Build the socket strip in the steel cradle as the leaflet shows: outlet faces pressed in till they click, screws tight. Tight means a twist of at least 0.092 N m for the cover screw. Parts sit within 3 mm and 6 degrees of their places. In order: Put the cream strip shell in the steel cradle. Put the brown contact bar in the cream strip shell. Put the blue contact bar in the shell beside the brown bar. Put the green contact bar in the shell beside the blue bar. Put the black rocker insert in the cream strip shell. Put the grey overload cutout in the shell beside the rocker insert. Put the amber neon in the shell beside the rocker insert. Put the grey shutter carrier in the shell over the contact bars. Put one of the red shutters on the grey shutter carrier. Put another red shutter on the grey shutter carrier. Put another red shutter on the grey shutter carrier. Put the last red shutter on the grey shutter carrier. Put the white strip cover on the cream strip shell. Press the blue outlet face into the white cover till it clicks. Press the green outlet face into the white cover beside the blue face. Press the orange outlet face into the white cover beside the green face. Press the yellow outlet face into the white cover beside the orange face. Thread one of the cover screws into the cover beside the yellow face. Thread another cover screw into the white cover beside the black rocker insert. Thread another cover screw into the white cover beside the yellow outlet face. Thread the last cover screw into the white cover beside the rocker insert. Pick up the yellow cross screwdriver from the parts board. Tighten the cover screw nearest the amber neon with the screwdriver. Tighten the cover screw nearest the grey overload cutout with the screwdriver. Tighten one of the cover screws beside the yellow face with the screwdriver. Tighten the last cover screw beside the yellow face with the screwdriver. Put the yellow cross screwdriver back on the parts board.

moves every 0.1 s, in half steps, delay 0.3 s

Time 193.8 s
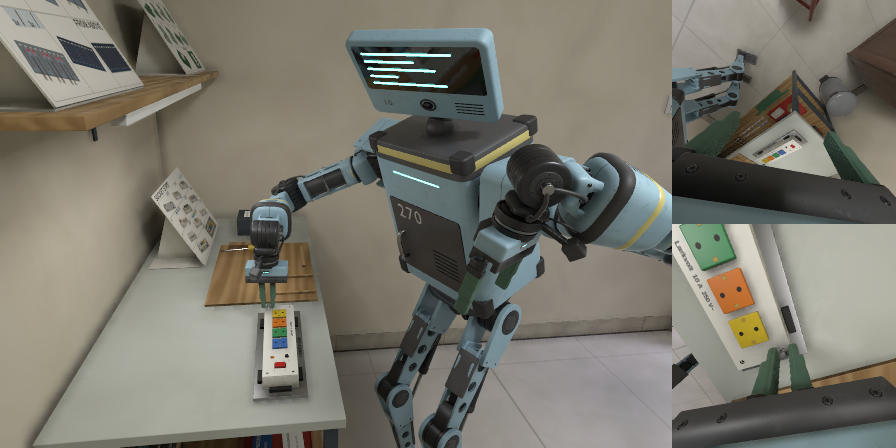C521 R459664525499600499403499477014e467605602 L563589411483597519426500433110e644563405

R500500500501400498500
R500500500501398498500
R498498499500398500500
R500500500500400500500
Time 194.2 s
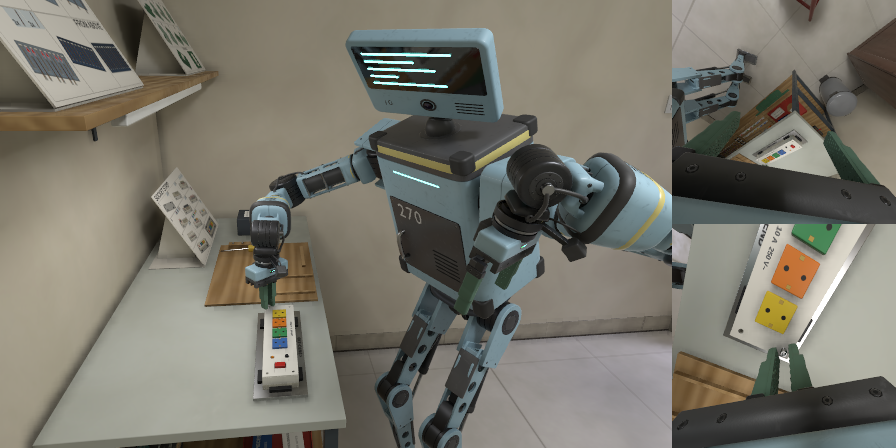C521 R459664524499600499447499415014e465602602 L563589411483597519426500433110e644563405

R500500500500400500500
R500500500500398500500
R500500500500398500500
R500500500500414500500
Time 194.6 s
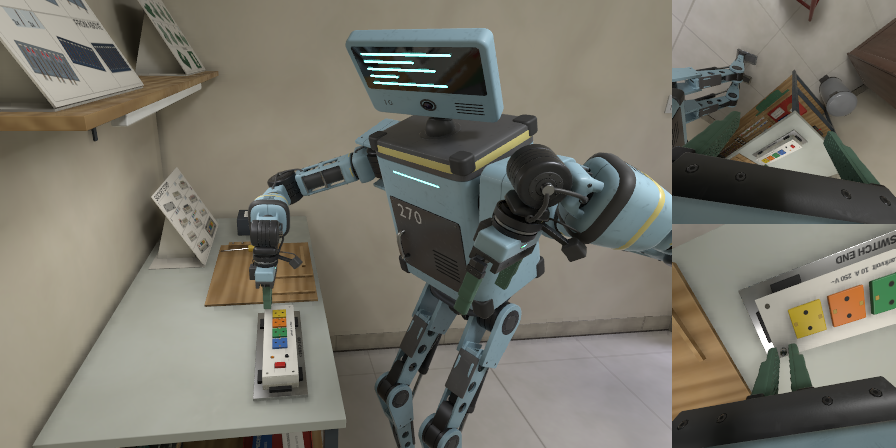C521 R459664524500600499522499402014e464599602 L563589411483597519426500433110e644563405

R500500500500490500500
R500500500500568500486
R500500500500602500500
R500500500500608500500
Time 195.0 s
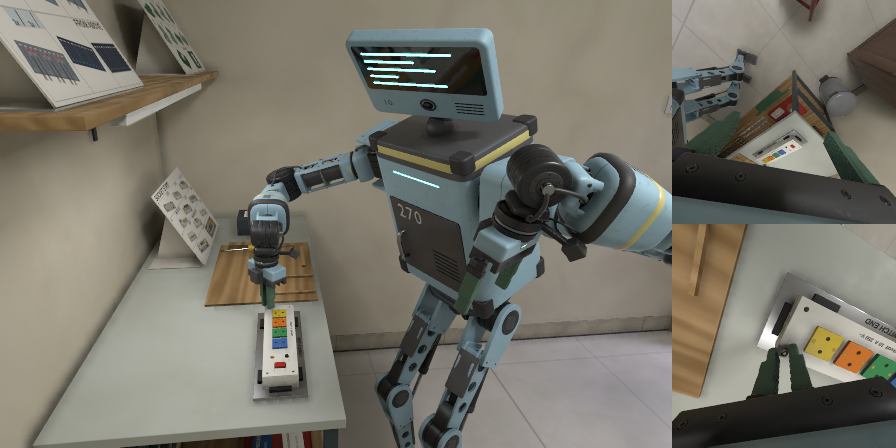C521 R459664524499600499575500434014e463597602 L563589411483597519426500433110e644563405

R500500500500610500500
R500500500500610500500
R500500500500608500500
R500500500500608500500
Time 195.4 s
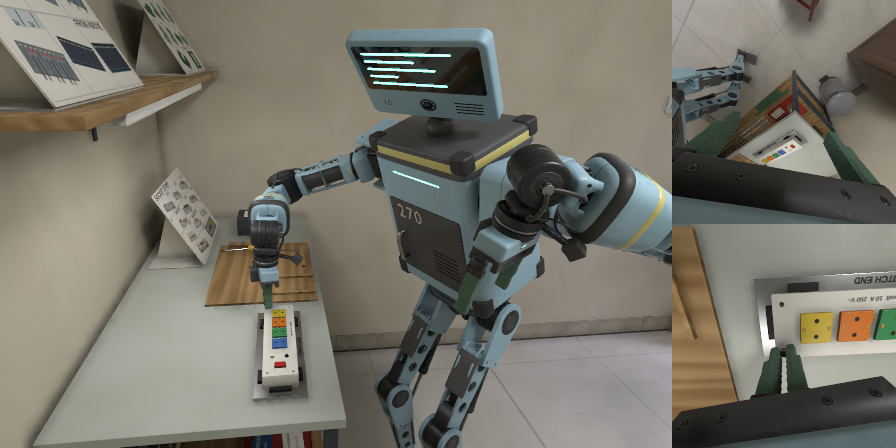C521 R459664524499600499510499400008e465601602 L563589411483597519426500433110e644563405

R500500500500608500500
R500500500500610500500
R500500500500610500500
R500500500500608500500
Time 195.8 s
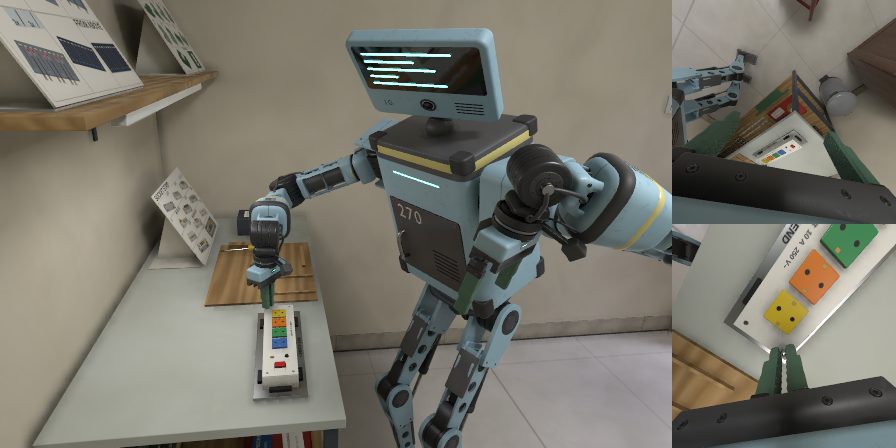C521 R459664524500600499433499426008e466605602 L563589411483597519426500433110e644563405

R500500500500608500500
R500500500500608500500
R500500500500608500500
R500500500500608500500
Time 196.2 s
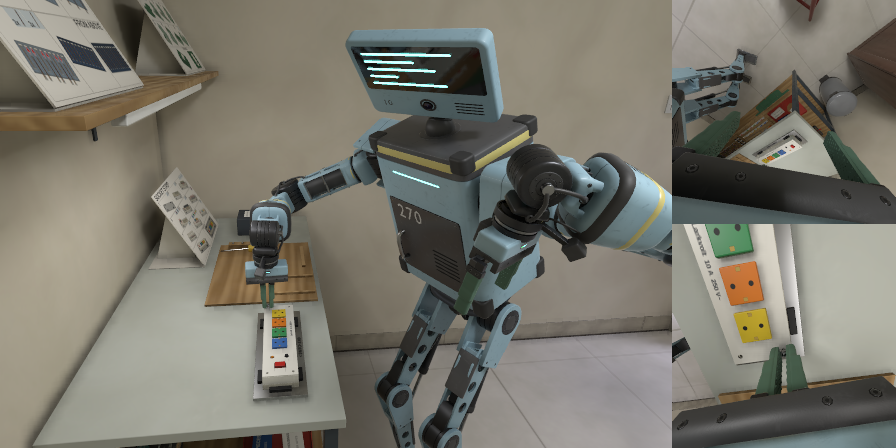C521 R459664524500600499400500501008e468609602 L563589411483597519426500433110e644563405

R500500500500610500500
R500500500500610500500
R500500500500608500500
R500500500500608500500
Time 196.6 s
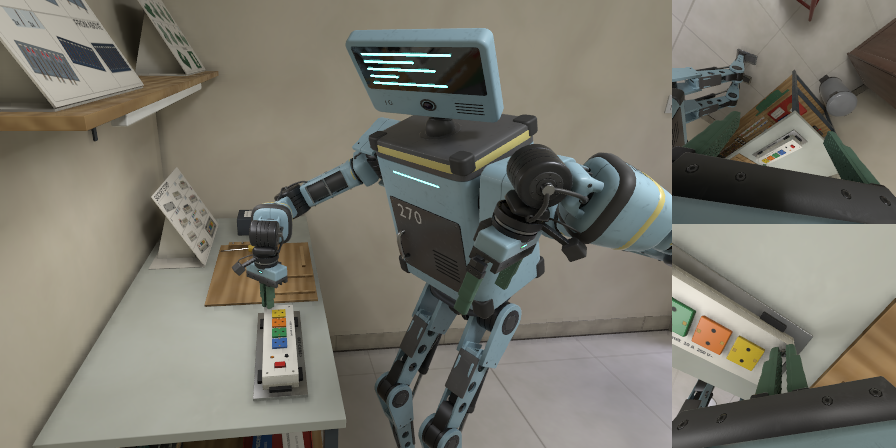C521 R459664524500600499433501575008e471614602 L563589411483597519426500433110e644563405

R500500500502608501500
R500500500500608500500
R500500500500608500500
R500500500500610500500
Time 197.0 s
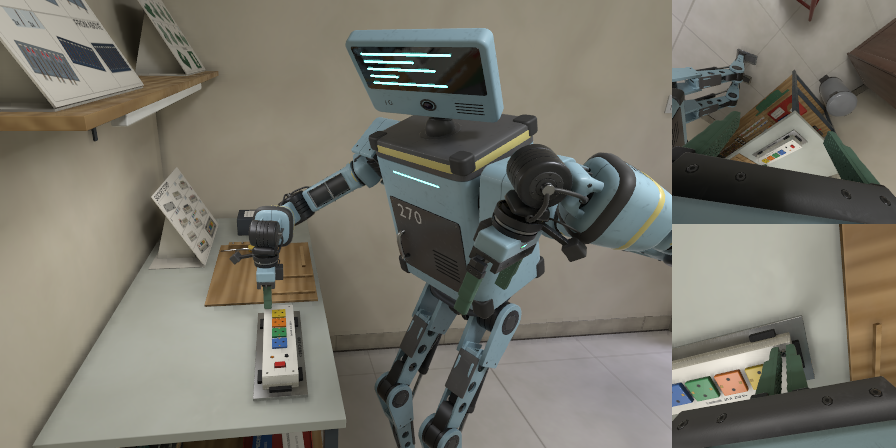C521 R459664524500600499511501599008e474619600 L563589411483597519426500433110e644563405

R500500500500610500500
R502500501500606500500
R502502501500590500500
R499502502500576500500
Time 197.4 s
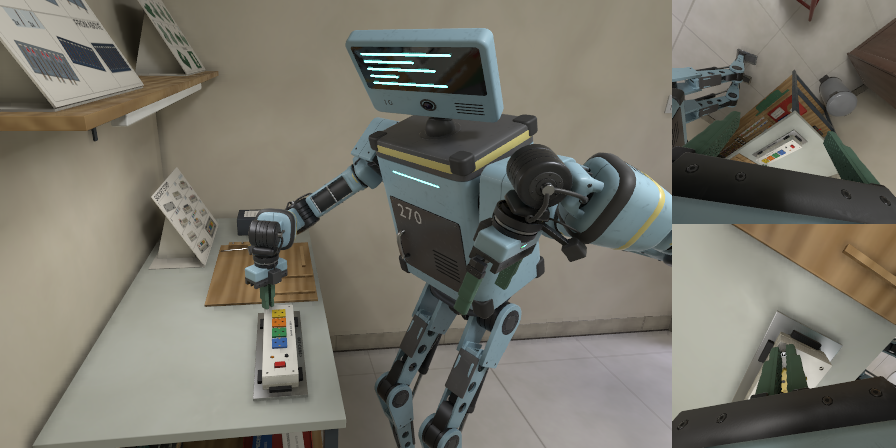C521 R459664524500600499581501558008e479625598 L563589411483597519426500433110e644563405

R500500500500566500500e528530481
R500502500502544501500e529530480
hold
R500502503500502500500
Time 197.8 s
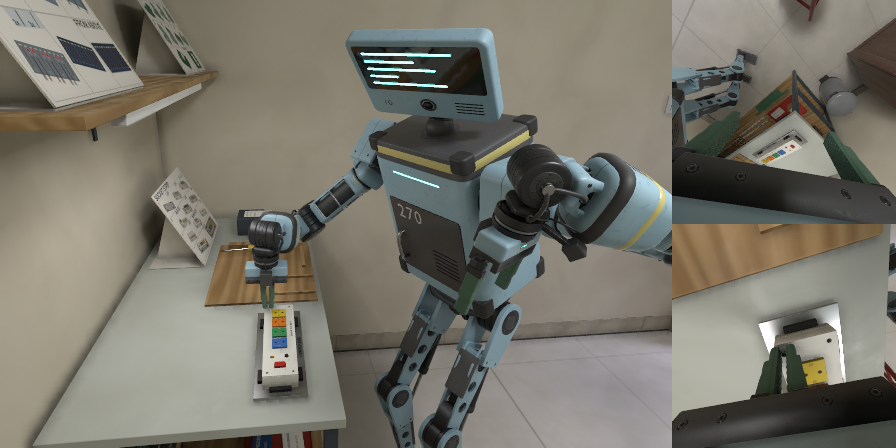C521 R459664524500600499600500496008e484631595 L563589411483597519426500433110e644563405

hold
R500500500
hold
hold
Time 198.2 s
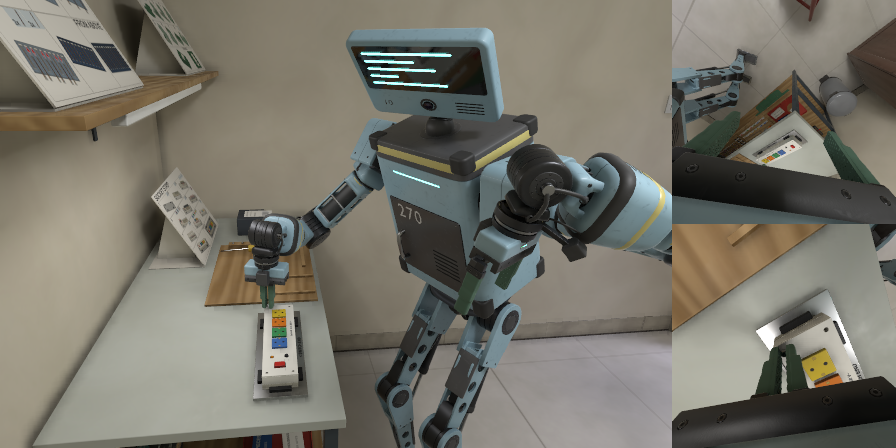C521 R459664524499600499598501483008e486633594 L563589411483597519426500433110e644563405

hold
R500500500500492500510
R500500500500456500506
R500500500500418500500
R500500500500400500500e459454526
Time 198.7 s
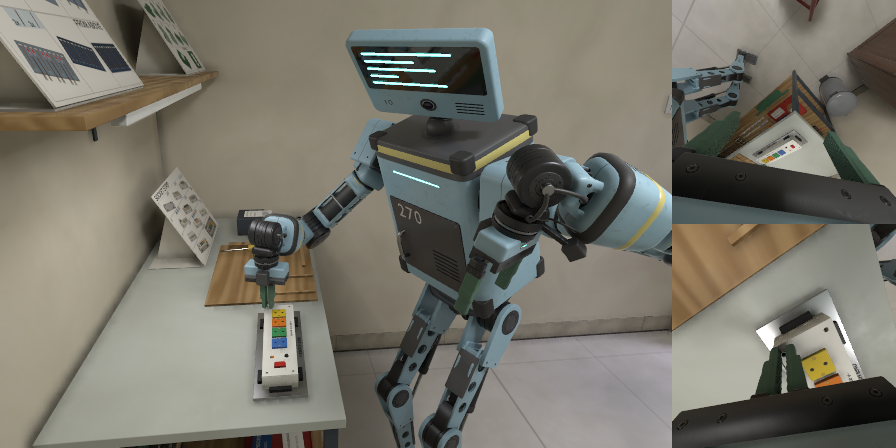C521 R459664524499600499599501485013e485633594 L563589411483597519426500433110e644563405

R500500500500398500500e449436528
R499500502500398500500
R499498502501398498500
R502500501501398498500
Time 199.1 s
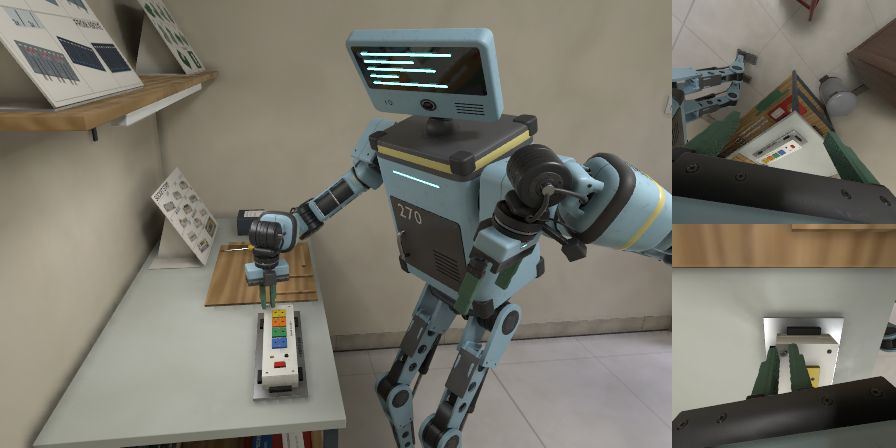C521 R459664524499600499585501552014e477623599 L563589411483597519426500433110e644563405

R501498498498398499500
R500500500498396499500
R500500500500396500500
R498500499500398500500
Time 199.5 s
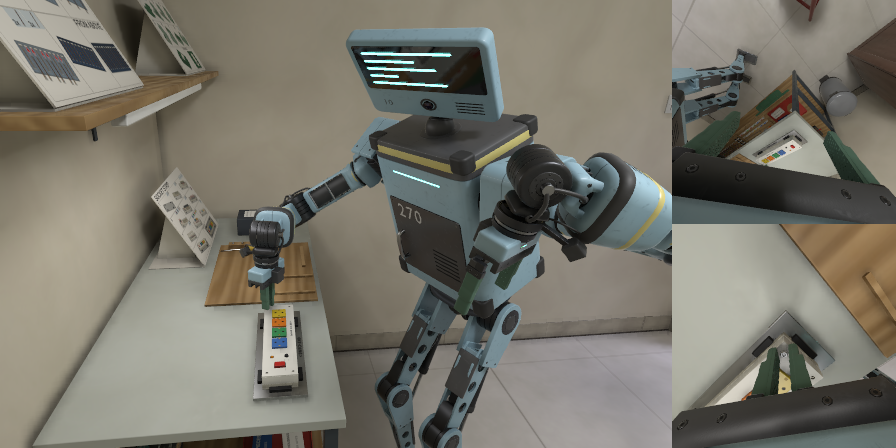C521 R459664524500600499523501597014e473617601 L563589411483597519426500433110e644563405

R500500500500398500500
R500500500500398500500
R500498500500398500500
R500498500500396500500
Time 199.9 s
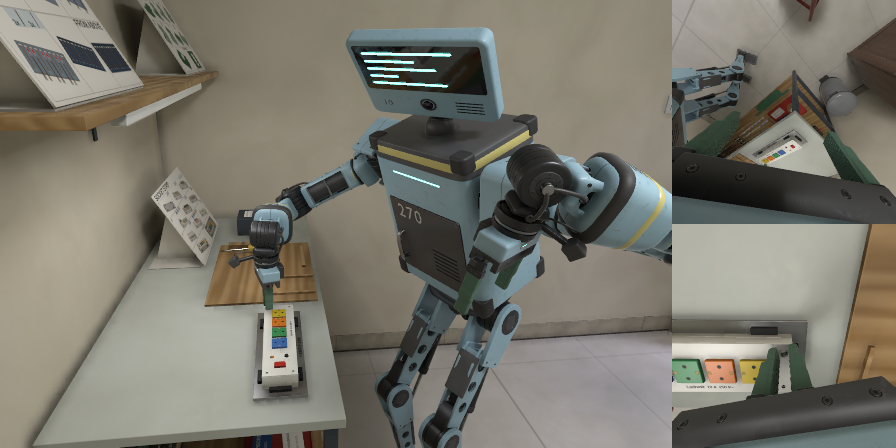C521 R459664524499600499447500585014e470612602 L563589411483597519426500433110e644563405

R500500500500396500500
R500500500500398500500
R500500500500398500500
R501500498500398500500
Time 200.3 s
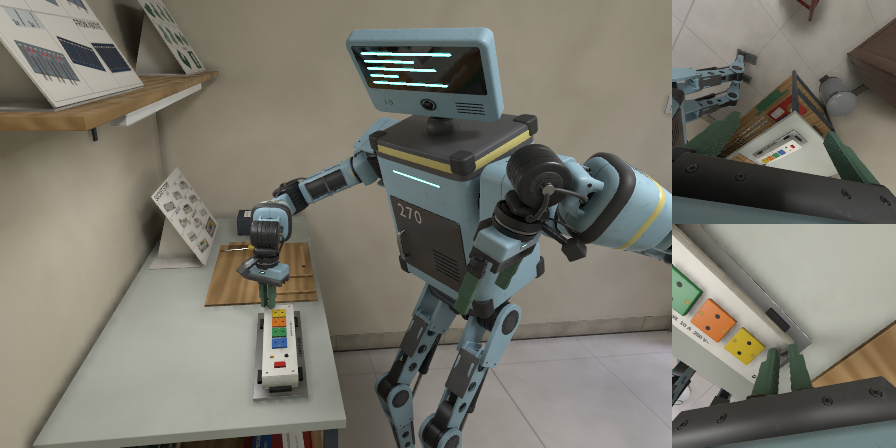C521 R459664524499600499402499521014e468608602 L563589411483597519426500433110e644563405

R500500500501398498500
R500500500501396498500
R498500499500396500500
R500500500500398500500
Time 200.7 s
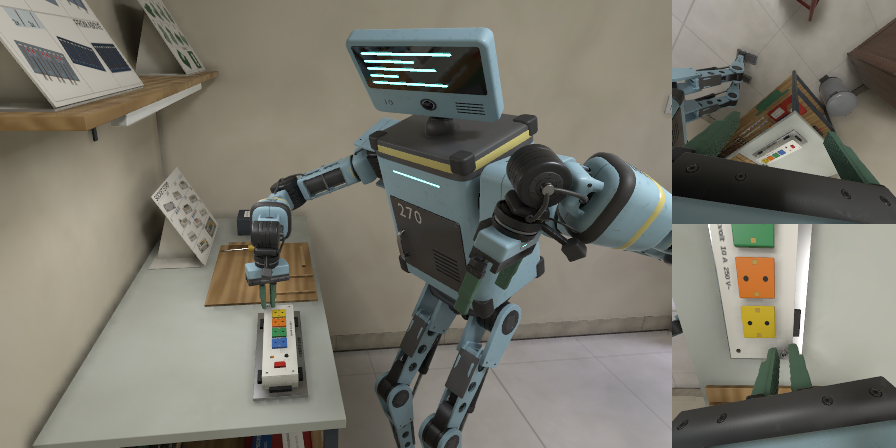C521 R459664524499600499416499446014e466604602 L563589411483597519426500433110e644563405

R500500500500398500500
R500500500500398500500
R500498500500398500500
R500500500501396498500
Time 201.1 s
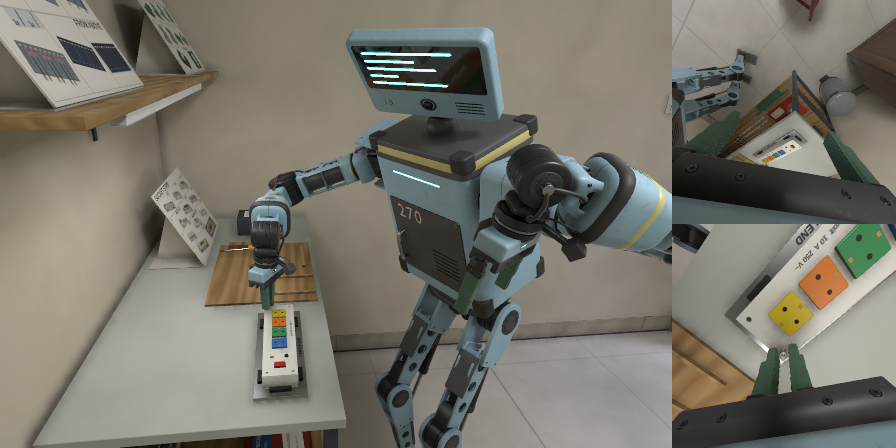C521 R459664524499600499479499402014e465601602 L563589411483597519426500433110e644563405

R500500500501396498500
R500500500500398500500
R500500500500412500500
R500500500500488500500
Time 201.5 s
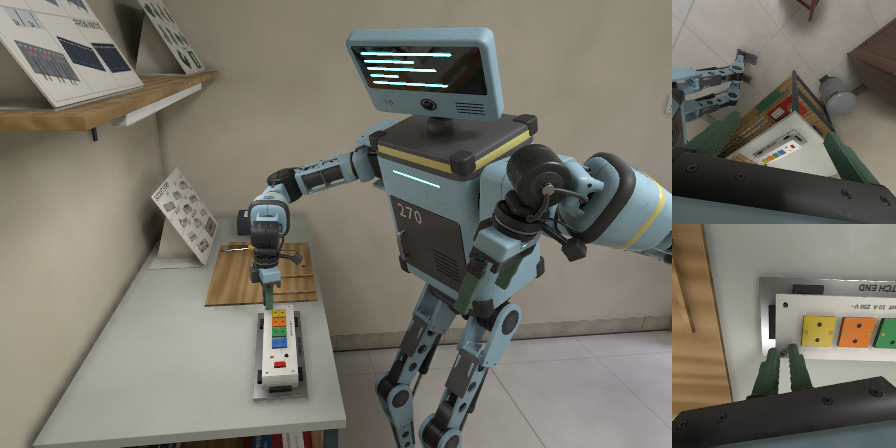C521 R459664524500600499555500417014e464598602 L563589411483597519426500433110e644563405

R500500500500568500486
R500500500500602500500
R501500498500608500500
R501500498500608500500
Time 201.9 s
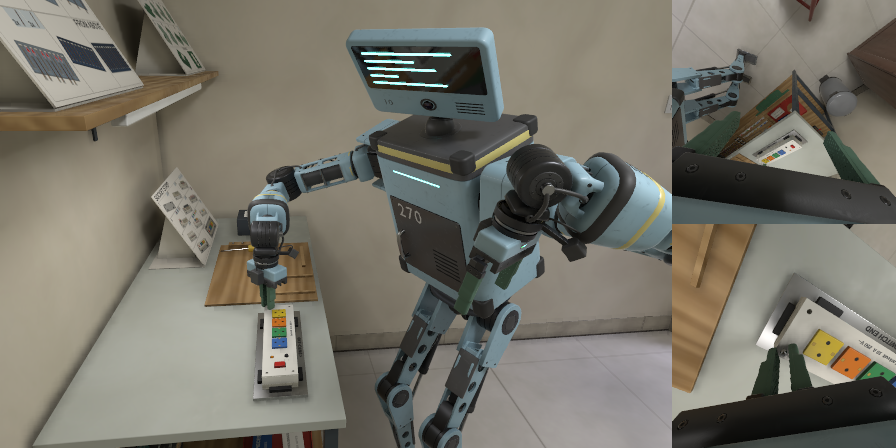C521 R459664525499600499564500423009e464598602 L563589411483597519426500433110e644563405

R500500500500610500500
R500500500499610502500
R500500500499608502500
R500500500500608500500
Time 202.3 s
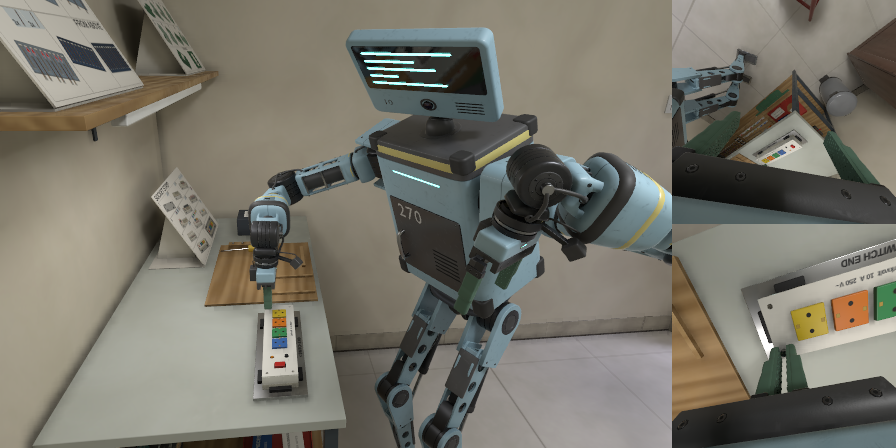C521 R459664524500600499486499401008e465601602 L563589411483597519426500433110e644563405

R500500500500608500500
R500500500500608500500
R500500500500610500500
R500500500499610502500
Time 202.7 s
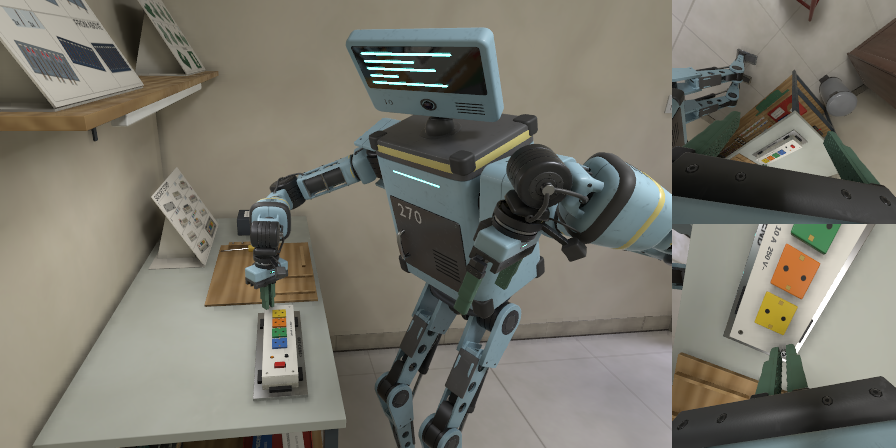C521 R459664524499600499417499444008e467605602 L563589411483597519426500433110e644563405

R500500500499608502500
R500500500500608500500
R500500500500608500500e507514501
R500502500500608500500
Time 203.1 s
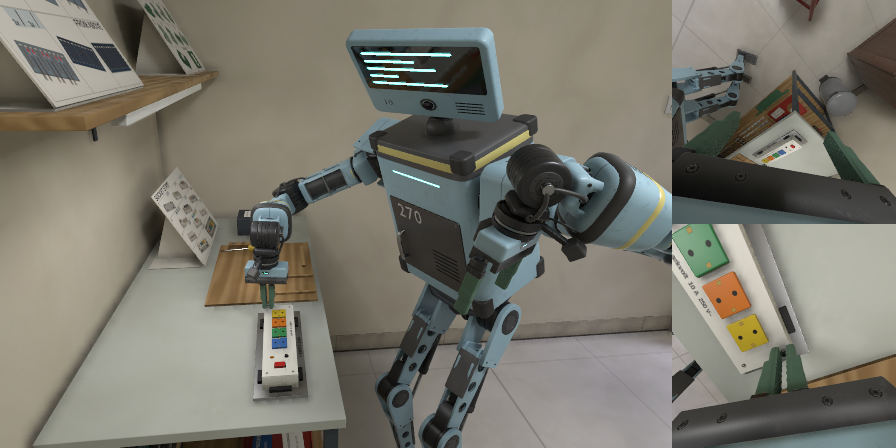C521 R459664524499600499403500524008e469610602 L563589411483597519426500433110e644563405

R500500500500610500500
R500500500500610500500
R500500500500608500500
R500502500500608500500
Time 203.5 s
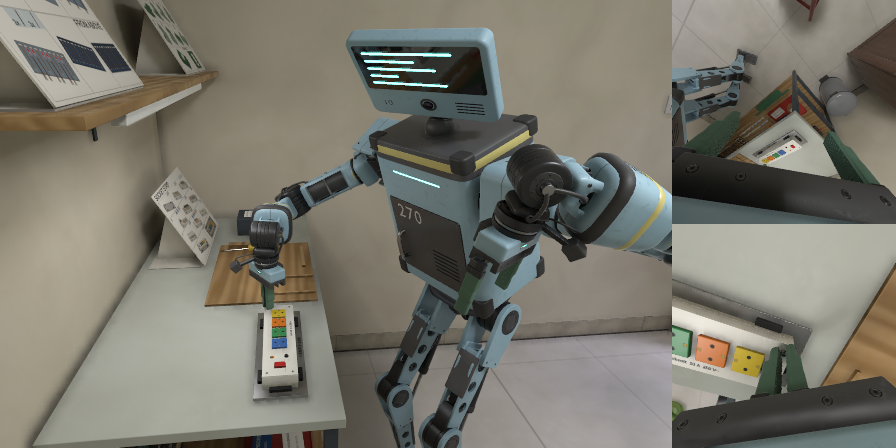C521 R459664524500600499453500588008e471614602 L563589411483597519426500433110e644563405

R500502500500608500500
R499502502500608500500
R499502502500608500500
R500502500502610501500
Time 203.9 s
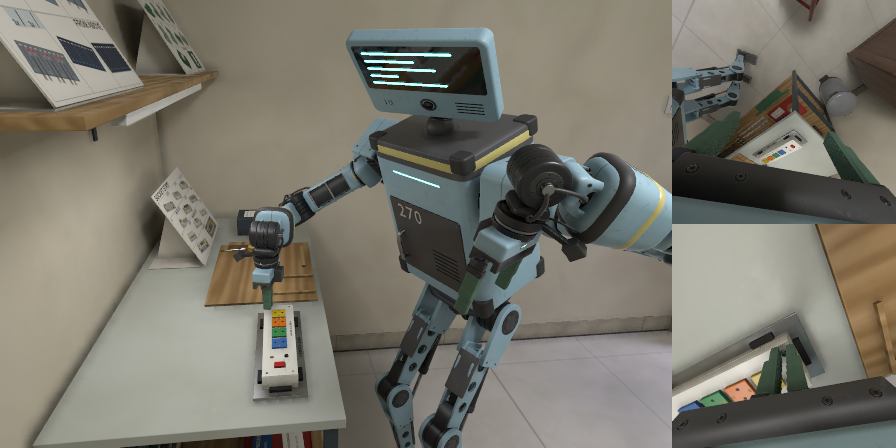C521 R459664524500600499533501594008e474619600 L563589411483597519426500433110e644563405

R502502501502610501500
R502502501500608500500
R502502501500600500500
R500502503500562500500
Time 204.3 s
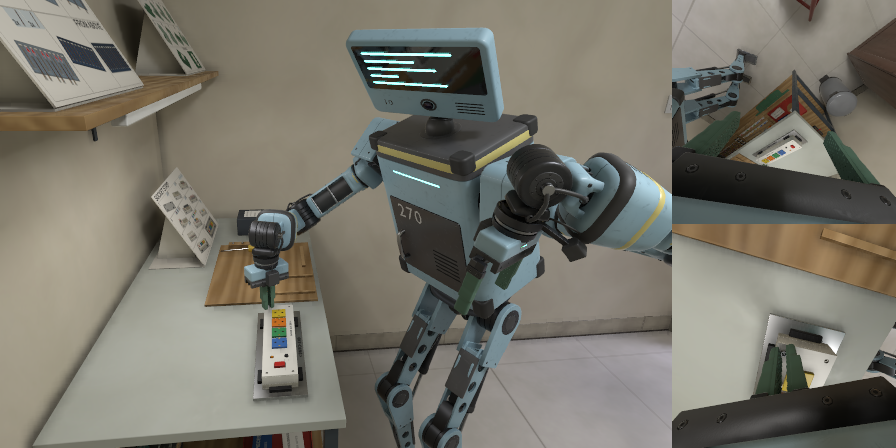C521 R459664524499600499592501538008e479625598 L563589411483597519426500433110e644563405

hold
R502502501500502500500
hold
R502502501500492500510
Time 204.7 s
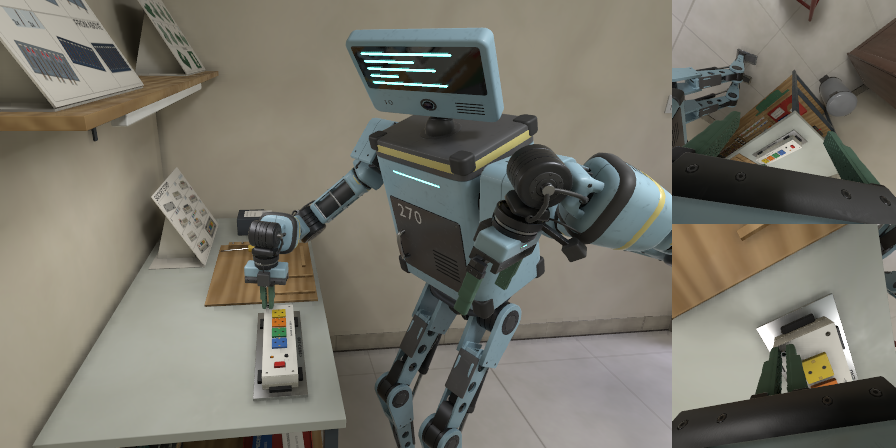C521 R459664524499600499600500491008e482629597 L563589411483597519426500433110e644563405

R502502501500456500506
R500500500500416500500
R497500500500398500500
R498500499500396500500
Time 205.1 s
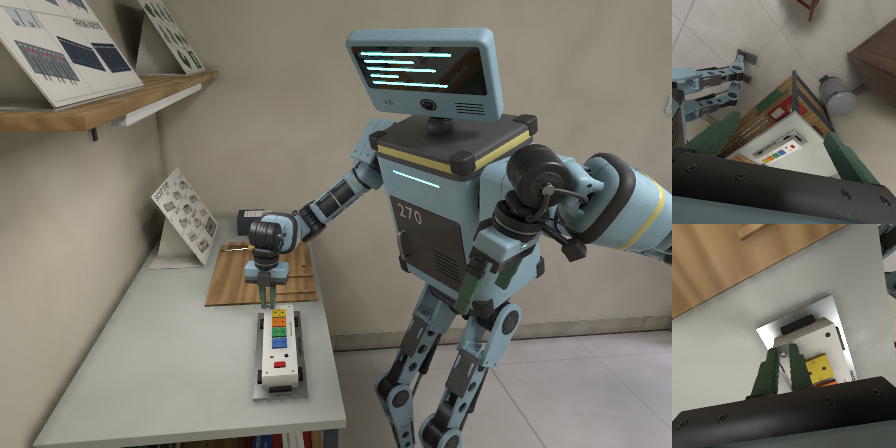C521 R459665524499600499600501504017e481628597 L563589411483597519426500433110e644563405

R500500500500398500500
R500500500500398500500
R500500500500398500500
R500500500500398500500
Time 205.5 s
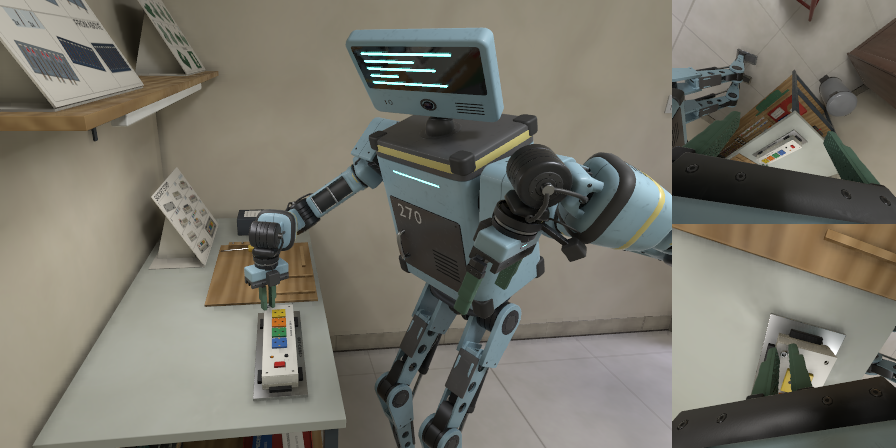C521 R459665524499600499568501574014e476622600 L563589411483597519426500433110e644563405

R500500500500398500500
R500498500500398500500
R501498498500396500500
R500500500500396500500
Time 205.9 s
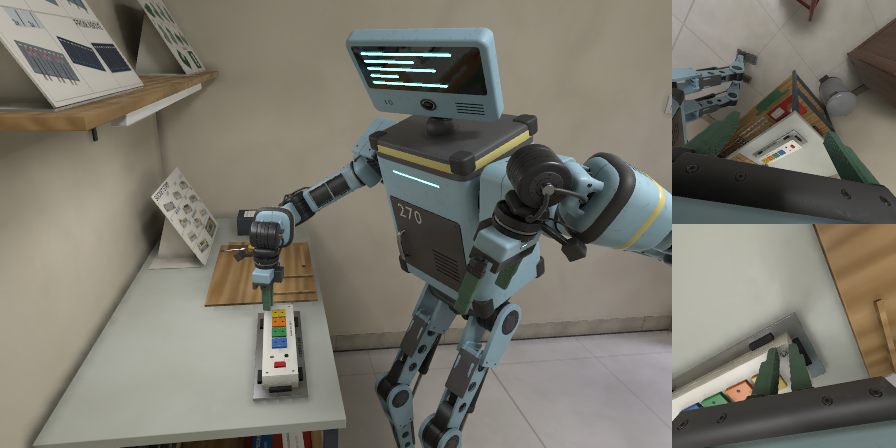C521 R459665524499600499496501600014e472616601 L563589411483597519426500433110e644563405

R500500500500398500500
R500500500500398500500
R500500500500398500500
R500500500500398500500
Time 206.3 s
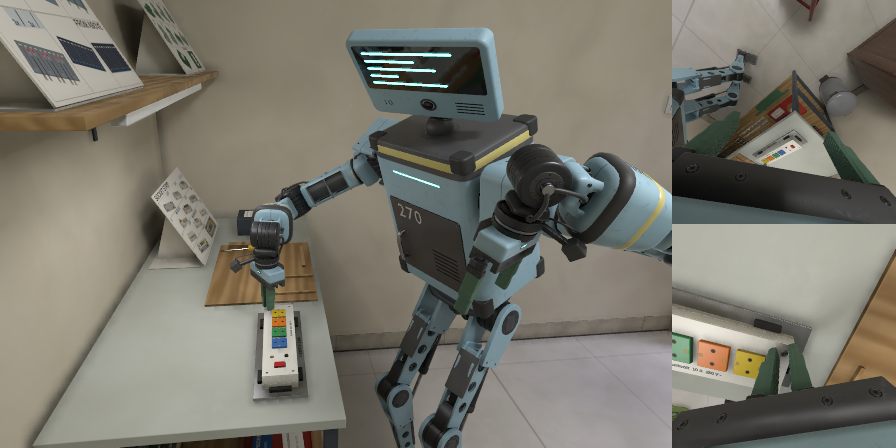C521 R459665524499600499426500567014e470611602 L563589411483597519426500433110e644563405

R500498500500398500500
R500500500501398498500
R498500499501398498500
R500500500500398500500
